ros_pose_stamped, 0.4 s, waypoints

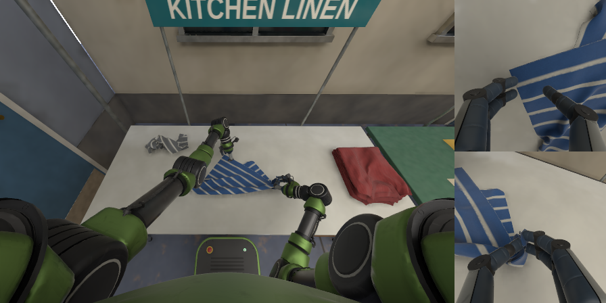R 463 -299 852, 75 11 -66, 33 -91 23, 0, tips 0 -17 142, 12 -5 144, -12 -4 143. L 627 4 835, 3 2 -100, -84 -54 -4, 40, tips 0 29 145, 12 -28 146, -12 -28 146. Base. Head 0 55. Camera 106 -1 1636, 57 0 -82, 0 -100 0
right_pose: {position: {x: 0.4628, y: -0.2992, z: 0.8520}, orientation: {x: 0.887, y: 0.204, z: 0.413, w: 0.036}}
right_gripper: {position: 0.0000}
right_thumb: {thumb_x: 0.0000, thumb_y: -0.0167, thumb_z: 0.1418}
right_index: {index_x: 0.0115, index_y: -0.0045, index_z: 0.1436}
right_middle: {middle_x: -0.0115, middle_y: -0.0037, middle_z: 0.1434}
left_pose: {position: {x: 0.6273, y: 0.0039, z: 0.8350}, orientation: {x: -0.878, y: 0.478, z: -0.008, w: 0.018}}
left_gripper: {position: 0.0399}
left_thumb: {thumb_x: 0.0000, thumb_y: 0.0291, thumb_z: 0.1455}
left_index: {index_x: 0.0115, index_y: -0.0279, index_z: 0.1464}
left_middle: {middle_x: -0.0115, middle_y: -0.0279, middle_z: 0.1464}
base: {forward: 0.0000, left: 0.0000, turn_left: 0.000}
head: {pan: 0.000, tilt: 0.960}

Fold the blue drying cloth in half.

right_pose: {position: {x: 0.4621, y: -0.2985, z: 0.8517}, orientation: {x: 0.885, y: 0.204, z: 0.417, w: 0.038}}
right_thumb: {thumb_x: 0.0000, thumb_y: 0.0061, thumb_z: 0.1301}
right_index: {index_x: 0.0115, index_y: -0.0233, index_z: 0.1315}
right_middle: {middle_x: -0.0115, middle_y: -0.0219, middle_z: 0.1320}
left_pose: {position: {x: 0.6268, y: 0.0033, z: 0.8185}, orientation: {x: -0.878, y: 0.478, z: -0.009, w: 0.017}}
left_thumb: {thumb_x: 0.0000, thumb_y: 0.0290, thumb_z: 0.1455}
left_index: {index_x: 0.0115, index_y: -0.0279, index_z: 0.1462}
left_middle: {middle_x: -0.0115, middle_y: -0.0277, middle_z: 0.1464}
base: {forward: -0.0001, left: 0.0006, turn_left: 0.000}
head: {pan: -0.001, tilt: 0.957}
